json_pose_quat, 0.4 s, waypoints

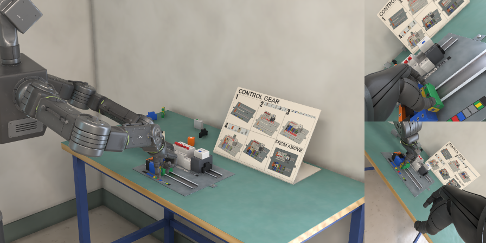R 431 -330 150, 0 1 -100, 90 43 0, 21, tips 12 16 104, 12 62 105, 5 37 62, -9 34 56, -18 33 50. L 589 -77 46, 1 -2 -100, -98 -21 -1, 16, tips 13 -20 104, 13 -59 105, 6 -38 52, -8 -36 47, -18 -35 43. Base. Camera -392 -1804 973, 49 80 -35, 85 -52 -1
{"right": {"position": [0.431, -0.330, 0.150], "rotation": [0.002, -0.532, -0.846, -0.003], "gripper": 0.021, "thumb": [0.012, 0.016, 0.104], "index": [0.012, 0.062, 0.105], "middle": [0.005, 0.037, 0.062], "ring": [-0.009, 0.034, 0.056], "little": [-0.018, 0.033, 0.050]}, "left": {"position": [0.589, -0.077, 0.046], "rotation": [0.002, 0.779, -0.627, 0.010], "gripper": 0.016, "thumb": [0.013, -0.020, 0.104], "index": [0.013, -0.059, 0.105], "middle": [0.006, -0.038, 0.052], "ring": [-0.008, -0.036, 0.047], "little": [-0.018, -0.035, 0.043]}, "base": [0.000, 0.000, 0.000]}

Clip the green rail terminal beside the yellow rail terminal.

{"right": {"middle": [0.005, 0.037, 0.063], "ring": [-0.009, 0.033, 0.056], "little": [-0.017, 0.033, 0.050]}, "left": {"position": [0.587, -0.070, 0.060], "rotation": [0.002, 0.771, -0.637, 0.010], "gripper": 0.018, "thumb": [0.013, -0.019, 0.104], "index": [0.013, -0.060, 0.105], "ring": [-0.008, -0.037, 0.046]}}
